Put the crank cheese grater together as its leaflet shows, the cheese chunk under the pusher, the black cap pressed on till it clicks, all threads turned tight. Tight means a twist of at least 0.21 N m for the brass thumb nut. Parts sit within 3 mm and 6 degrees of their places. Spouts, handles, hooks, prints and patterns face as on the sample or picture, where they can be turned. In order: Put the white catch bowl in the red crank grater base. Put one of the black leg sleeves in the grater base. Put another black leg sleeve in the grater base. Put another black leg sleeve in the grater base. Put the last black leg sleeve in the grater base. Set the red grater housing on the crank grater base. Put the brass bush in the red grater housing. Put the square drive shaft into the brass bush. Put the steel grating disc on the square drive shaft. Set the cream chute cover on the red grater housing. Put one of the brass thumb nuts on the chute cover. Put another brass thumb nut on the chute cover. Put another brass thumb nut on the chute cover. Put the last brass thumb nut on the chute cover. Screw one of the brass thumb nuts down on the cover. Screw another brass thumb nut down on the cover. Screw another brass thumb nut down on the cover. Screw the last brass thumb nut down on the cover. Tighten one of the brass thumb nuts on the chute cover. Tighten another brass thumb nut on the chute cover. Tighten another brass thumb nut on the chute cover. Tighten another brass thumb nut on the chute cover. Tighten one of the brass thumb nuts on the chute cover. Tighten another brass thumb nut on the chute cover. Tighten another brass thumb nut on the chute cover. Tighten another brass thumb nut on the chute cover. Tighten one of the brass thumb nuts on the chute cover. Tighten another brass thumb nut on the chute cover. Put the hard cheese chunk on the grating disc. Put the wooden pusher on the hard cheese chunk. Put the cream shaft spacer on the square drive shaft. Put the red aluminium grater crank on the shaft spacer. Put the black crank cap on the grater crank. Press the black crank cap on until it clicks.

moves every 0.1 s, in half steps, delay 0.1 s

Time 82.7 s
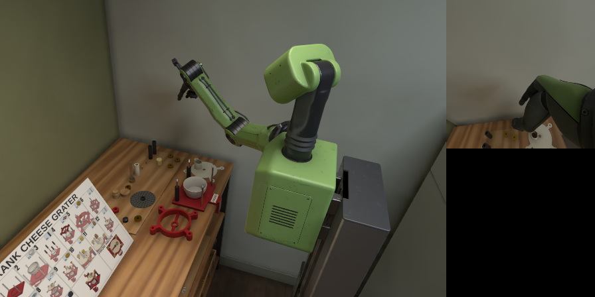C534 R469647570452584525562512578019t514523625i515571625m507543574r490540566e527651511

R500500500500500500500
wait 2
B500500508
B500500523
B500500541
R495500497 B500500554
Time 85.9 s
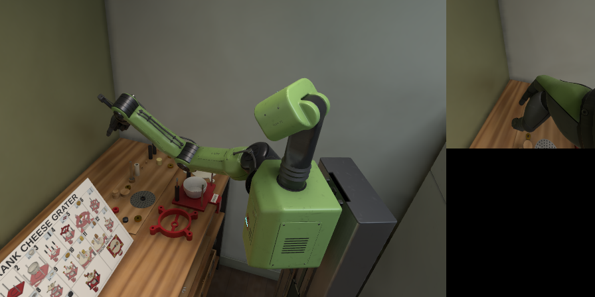C534 R405666518446584504525511596019t514523625i515571625m507543574r490540566e483669488

R502546499e500546500
R502546499e500546500
R500546500e500546500
R500546500e500546500
R500544500e500544500
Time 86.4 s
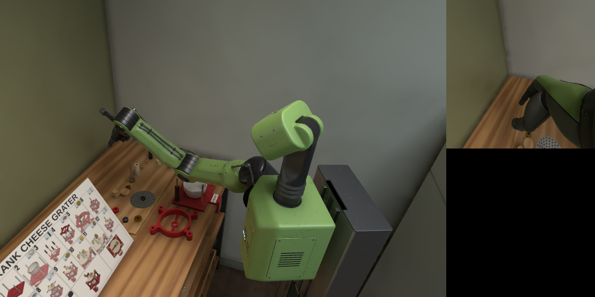C534 R405680518446584504525511596019t514523625i515571625m507543574r490540566e483684488

R502536499e498540501
R502526499e496532501
R500512500
hold
hold
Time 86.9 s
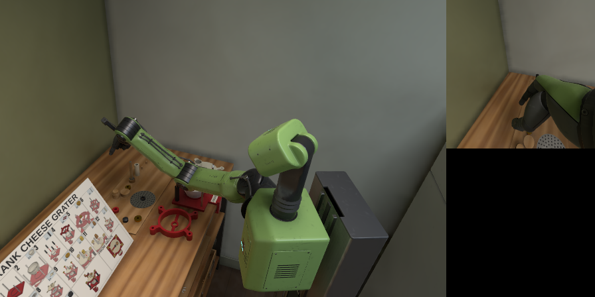C534 R405687518446584504525512596019t514523625i515571625m507543574r490540566e482691488

hold
hold
R501510514500504500500t500498500i500501500
R501518529503506500500
R504526546503510500500
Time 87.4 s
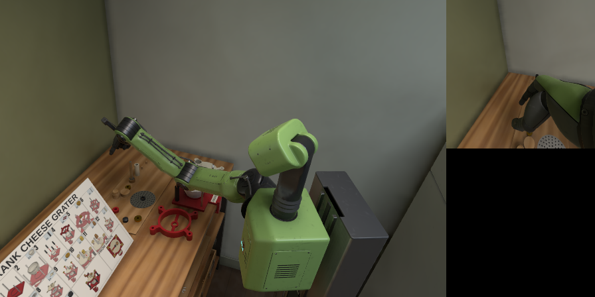C534 R405689521446584505527511596021t514522625i515572625m507543574r490540566e483691489

R505532558503514500500t501499500
R510540572504516502500
R515544581507518502500
R521544586507518502500
R527542587507518502500
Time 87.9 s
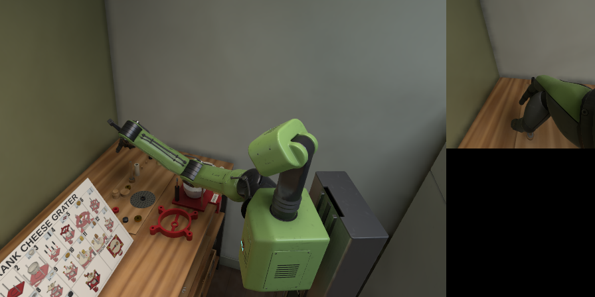C534 R408699541447583516540508591022t515521625i515572625m507543574r490540566e489691494

R530540585507518502500
R534538584508516504500
R541536584510516503500
R545532581508516504500
R548528582508516504500
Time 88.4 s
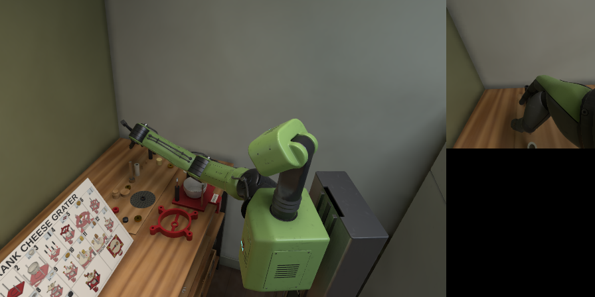C534 R417708562448580529552504585022t515521625i515572625m507543574r490540566e494690499

R548528576508514504500
R544526564507512502500
R538526552507510502500
R523528528
R509528508503500500500
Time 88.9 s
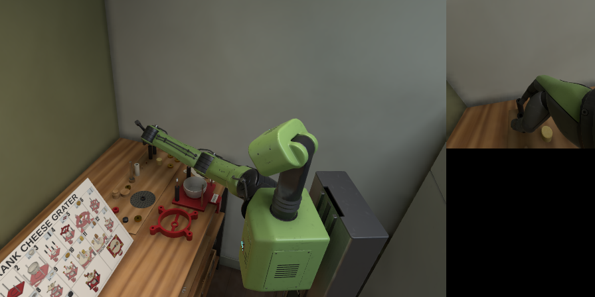C534 R428717581449577539561500579022t515521625i515572625m507543574r490540566e500688503

R502518499
hold
hold
R499500498
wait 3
R500512503499498498500
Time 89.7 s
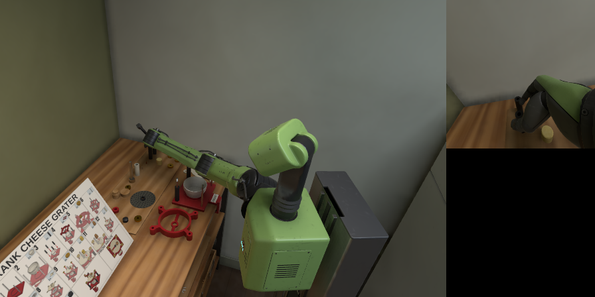C534 R428719581449576539561500579022t515521625i515572625m507543574r490540566e501689503

R498522504499496498500
R498526501500496500500
R500522500
R502518499500498500500
R500512500
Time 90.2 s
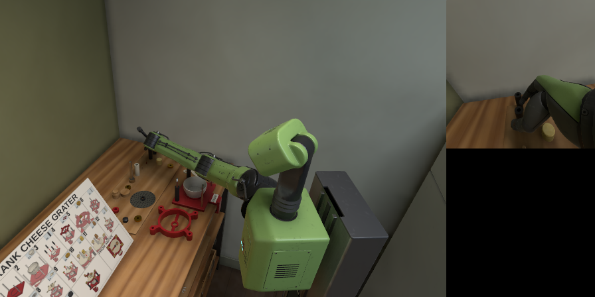C534 R428724581448577538559500581022t515521625i515572625m507543574r490540566e501690502

hold
hold
hold
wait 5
Rt500506500i500495500
hold
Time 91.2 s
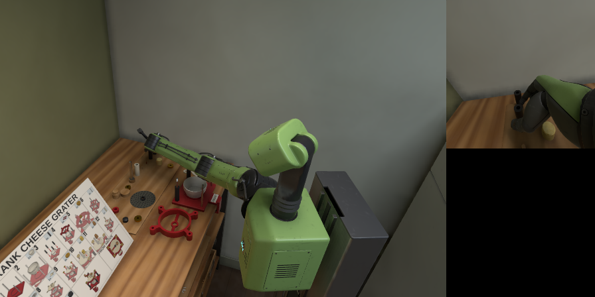C534 R428725581448577537558500581020t515522625i515571625m507543574r490540566e501691502

Rt500506500i500495500
Rt500505500i500495500
Rt499505500i500495500
Rt500505500i501495500
Rt500505500i501495500
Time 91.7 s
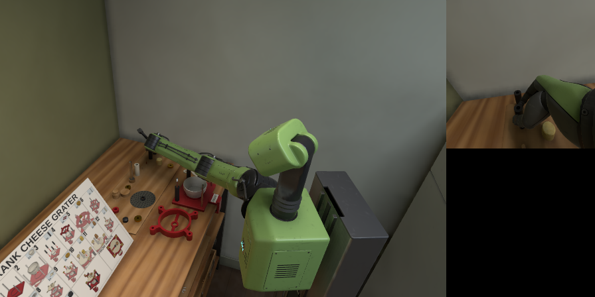C534 R428725581448577537558500581007t515531625i515563626m507543574r490540566e501691502

Rt500505500i500495500
Rt500504499i500496499
Rt501508497i501492497m500500498r500500498
R499500498t501512496i502489496m500500497r500500497
Rt501512496m500500497
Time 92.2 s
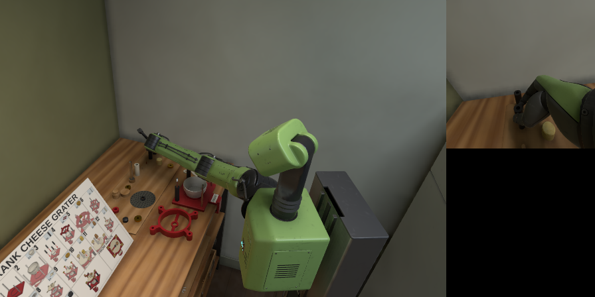C534 R428726581448577537558500581005t515533624i515561625m507543572r490540564e501691502

Rt501512496i502489496m500500497r500500497
Rm500500497r500500497
Rm500500497
Rm500500497r500500497
R500494500
R500486500500502500500m500500497r500501497
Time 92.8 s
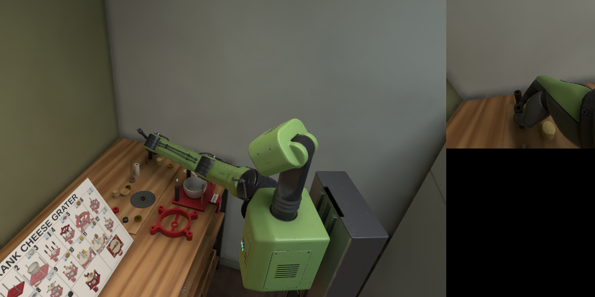C534 R428725581448577537558500581004t515533624i516561625m507544567r490541560e501691502

R500476500
R499468498500504500500m500500497r500501498
R494458492
R483448483500500503500
R466442468499494506500m500501499r500501499
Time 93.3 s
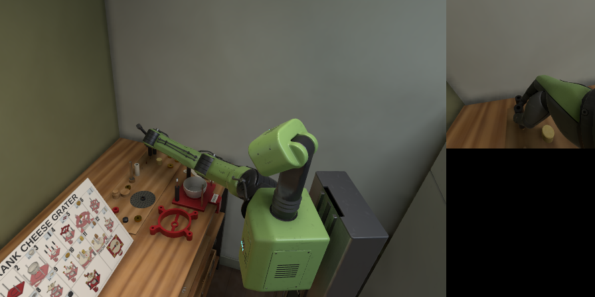C534 R427717580448577538560501580004t515533624i516562625m507544564r490542557e500688503

R449444451498488507500
R438446436499484508500
R436444430497484510500
R441442429497484510500
R444438430498482511500
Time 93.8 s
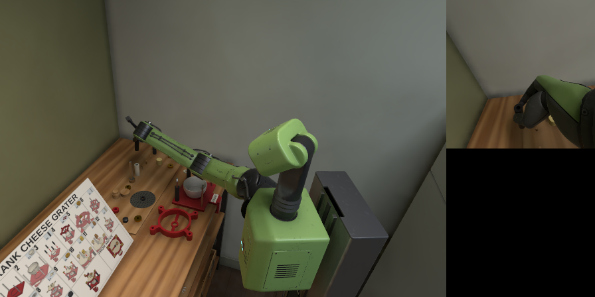C534 R412702565439573530550506586005t515533624i516562625m507545563r490543556e494688499

R448436429500482510500
R454434427500482510500
R458430426501484512500
R461426427499484513500
R467424428501484512500
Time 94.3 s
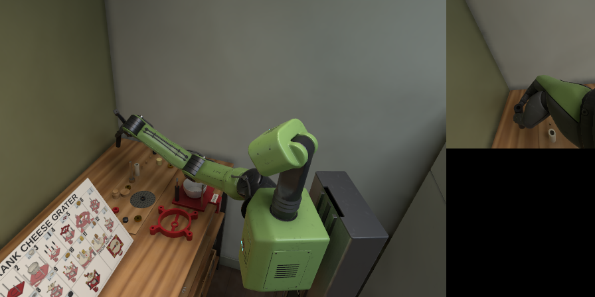C534 R400684545428567520535510593005t515533624i516562625m507545563r490543556e487687495

R473424426501484512500
R478422427502484513500
R483420426502484513500
R488420427504484512500
R493418426504482512500
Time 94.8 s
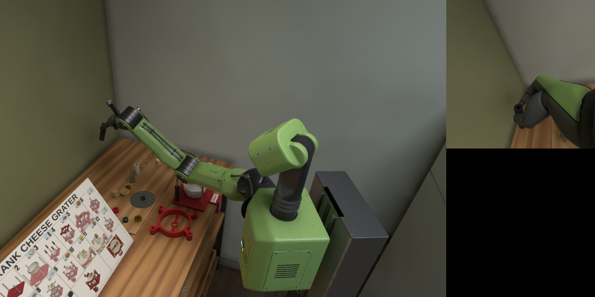C534 R394663525419558509520512597005t515533624i516562625m507545563r490543556e480684489

R500418428505484514500
R506418426503484515500
R511418427505484514500
R517418428505484514500
R522420429506484515500
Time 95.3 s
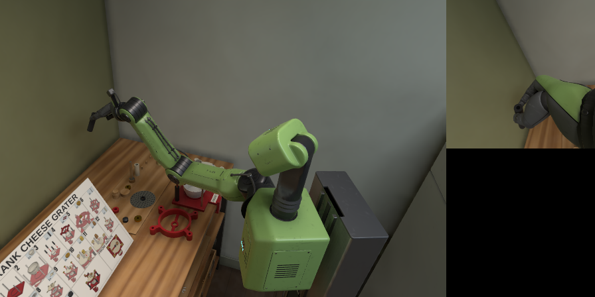C534 R395641506412547499504509600005t515533624i516562625m507545563r490543556e473680483

R525422429506484515500
R532422432506484515500
R538424433507486517500
R540430436507486517500
R539440444506488515500
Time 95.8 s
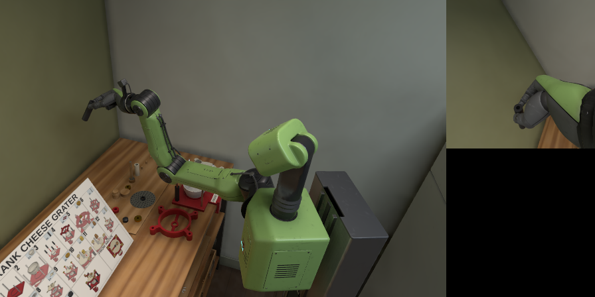C534 R402622489407535490490503600005t515533624i516562625m507545563r490543556e468676478

R534452455505490511500t502512497
R525466467504492509500
R516478478
R506492491501498502500
hold
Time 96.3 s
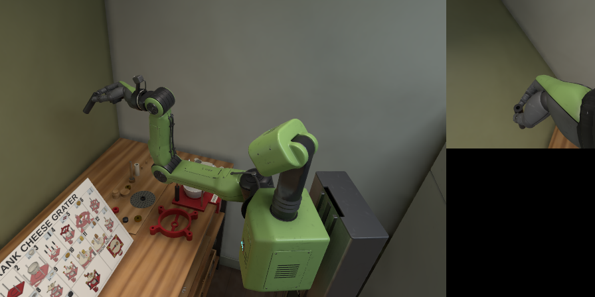C534 R411610478405527484482497598005t515533624i516562625m507545563r490543556e464671474

hold
hold
hold
B500500498
B500500491
B500500481
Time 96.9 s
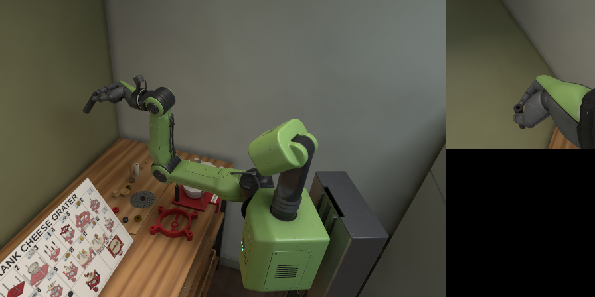C534 R411610479405527484483497598005t515533624i516562625m507545563r490543556e465671475

B500500470
R504498502 B500500461
B500500452
B500500444
R501500501 B500500437
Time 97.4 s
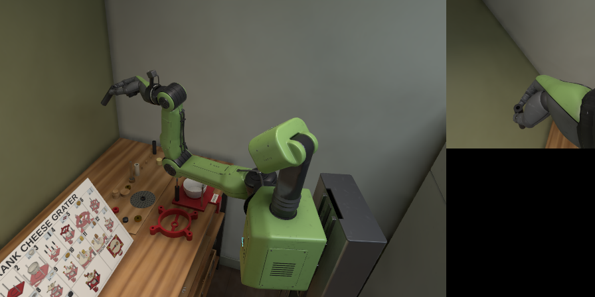C534 R424610498404527497496497600005t515533624i516562625m507545563r490543556e479671488

B500500431
B500500426
B500500423
R501498498 B500500420
B500500418
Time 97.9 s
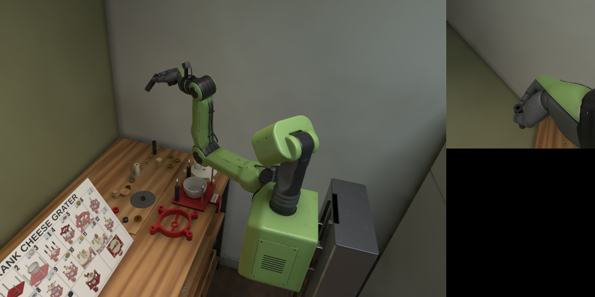C534 R457610531407527523523497597005t515533624i516562625m507545563r490543556e508671507

B500500418
B500500419
B500500422
B500500426
B500500432
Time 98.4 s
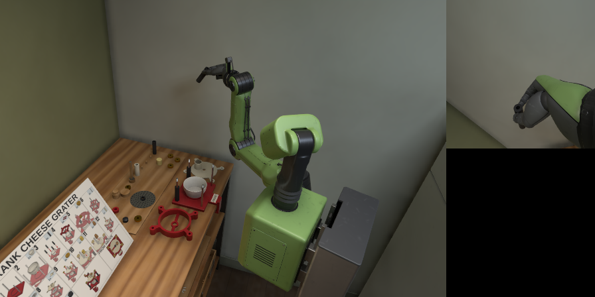C534 R502610555418527550551497586005t515533624i516562625m507545563r490543556e543671517

B500500438
B500500444
B500500452
B500500461
R498500500 B500500471
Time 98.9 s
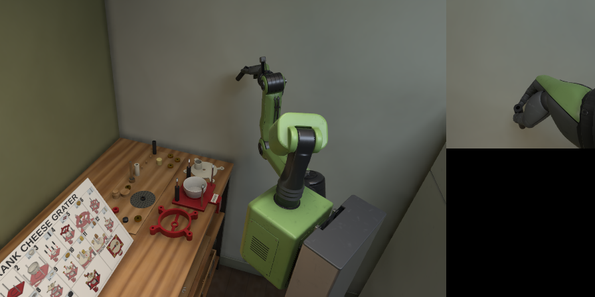C534 R535609564429527565567497574005t515533624i516562625m507545563r490543556e564671518

B500500480
R496500500 B500500490
hold
hold
hold
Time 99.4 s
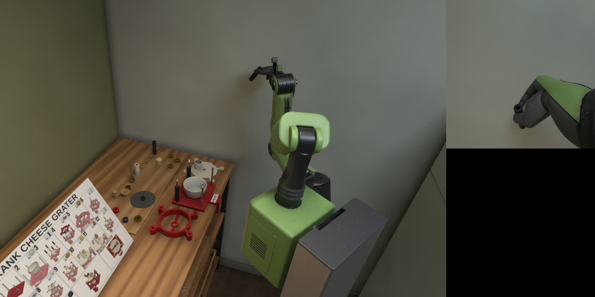C534 R545609565433527569571497570005t515533624i516562625m507545563r490543556e572671518

R500500498
hold
hold
R488514498498498496500
R476528497498494492500
R462546495496492488500
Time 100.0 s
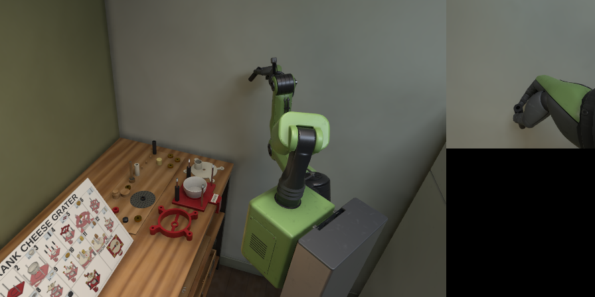C534 R544612565433528568570496571005t515533624i516562625m507545563r490543556e571673517

R452560492493488484500
R444574486491486482500
R439582482489484480500
R439588478489482480500
R441590474489482480500
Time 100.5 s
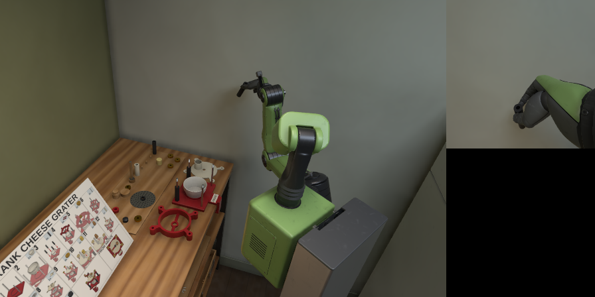C534 R530631561430543557560491580005t515533624i516562625m507545563r490543556e565686512

R445590470489482482500
R449588466489482482500
R453590461487480482500
R457590457487480482500
R461590455487480484500
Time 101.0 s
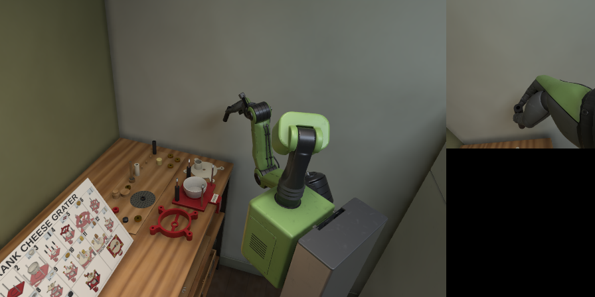C534 R517656552430560540544491590005t515533624i516562625m507545563r490543556e560702503

R464590451487480484500
R466588447488480486500
R470586447488480486500
R477580455488484488500
R485574468488488490500
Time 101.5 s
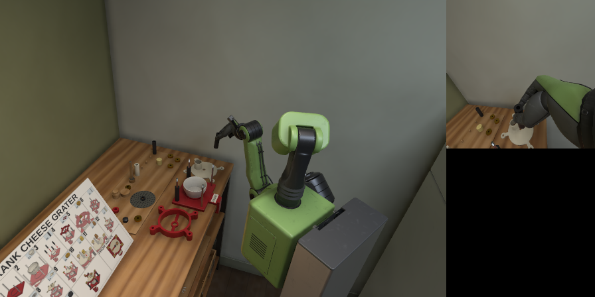C534 R508680538434572520526497596005t515533624i516562625m507545563r490543556e557716489

R491560484492494494500
R496544494
R500522498
R500506500
hold
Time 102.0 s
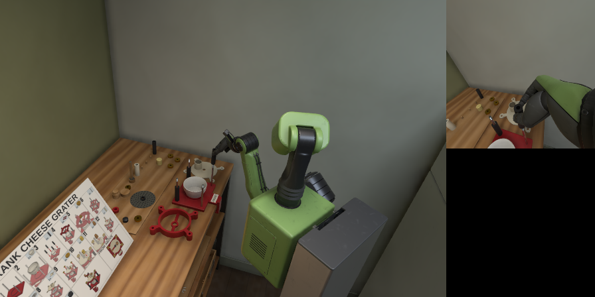C534 R507692534436575514522501597005t515533624i516562625m507545563r490543556e559722483

hold
hold
R498500500498498496500
R496502500498496494500
R496506500
R498510500
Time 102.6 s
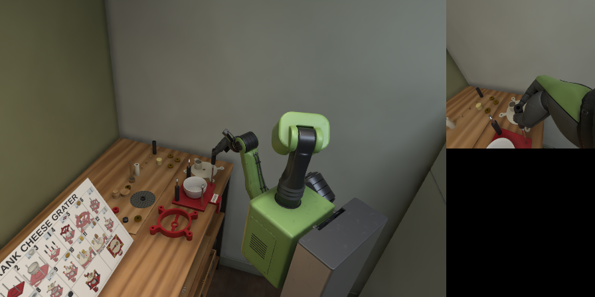C534 R506692534438577513521501598005t515533624i516562625m507545563r490543556e559721483

R500510500
R500508500
R500508500
hold
hold
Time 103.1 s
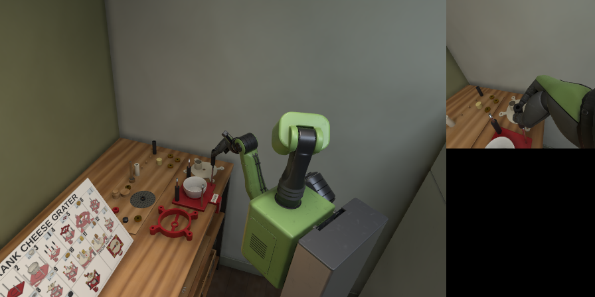C534 R506694534437577513521501598005t516533624i516561625m507545563r490543556e559722482

hold
hold
R500498500
R500494502
R500494502
hold
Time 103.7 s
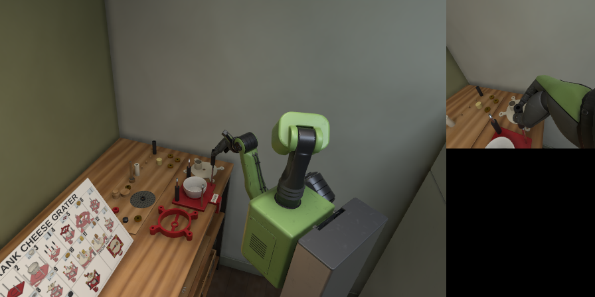C534 R506693535438577512521501598005t516533625i516561625m507545563r490543556e559722483

hold
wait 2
R502500498500500498500
R502502496500498498500
R502504498
R500508500
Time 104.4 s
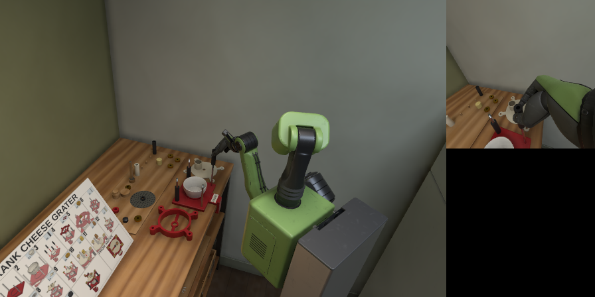C534 R507693534438578512520501598005t516533625i516561625m507545563r490543556e559722483

R500508500
R500506500
hold
hold
R500500500
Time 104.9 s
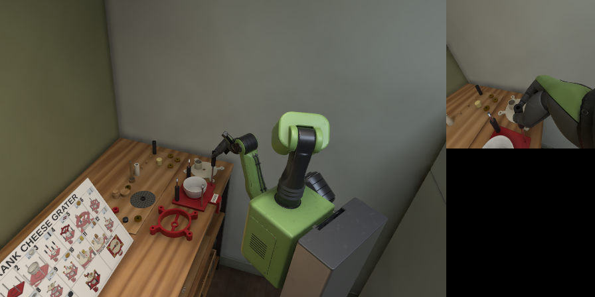C534 R507694534438578512520501598005t516533625i516561625m507545563r490543556e560722482

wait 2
R500508500
R500518500
R500534500
R500544500500498500500
R500550500
R500552500
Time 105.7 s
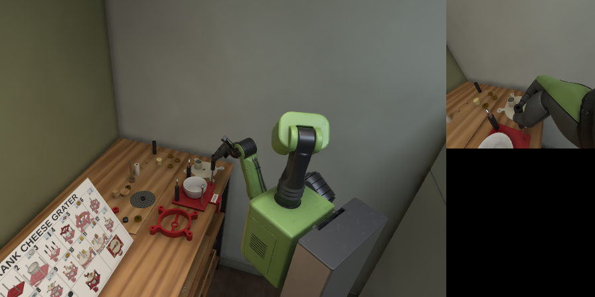C534 R507702534438578512519501598005t516533625i516561625m507545563r490543556e564727477

R500552500500498500500
R500552500
R500552500
R500552500500498500500t500512496i501489497
R500546500
